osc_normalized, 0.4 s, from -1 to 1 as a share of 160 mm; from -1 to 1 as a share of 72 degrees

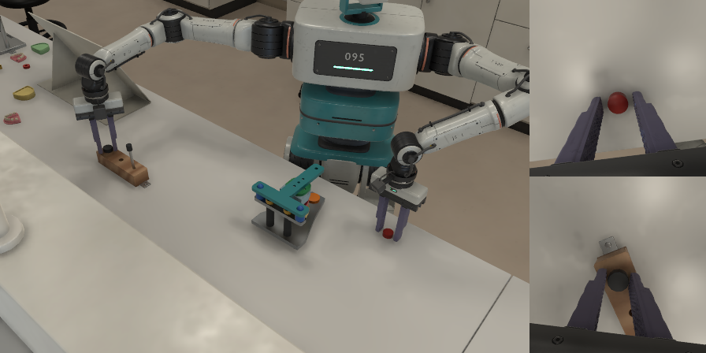R 243 -682 57, 0 -1 -100, -50 87 -1, 31. L 391 141 16, 0 0 -100, -50 -87 0, 41. Base. Camera 1404 4 966, -77 -14 -62, -19 98 1

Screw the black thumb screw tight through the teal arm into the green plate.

[-0.002, 0.000, 0.049, 0.000, 0.000, 0.000, 0.75, 0.000, 0.000, 0.040, 0.000, 0.000, 0.002, 1.00, 0.000, 0.000, 0.000]
